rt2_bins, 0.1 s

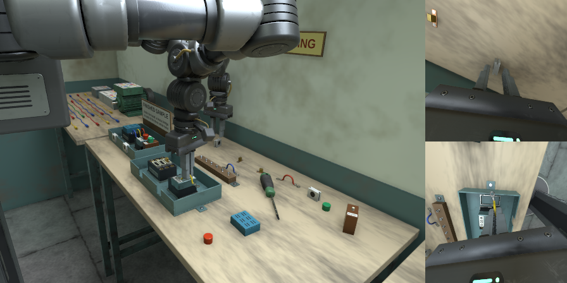R 388 -109 918, 0 0 -100, -91 -42 0, 4. L 663 222 882, 0 1 -100, -46 89 1, 28. Camera 125 -730 1272, 44 82 -36, 88 -47 2

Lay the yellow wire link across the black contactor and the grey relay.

0 128 148 131 128 128 114 255 128 128 128 128 128 128 190
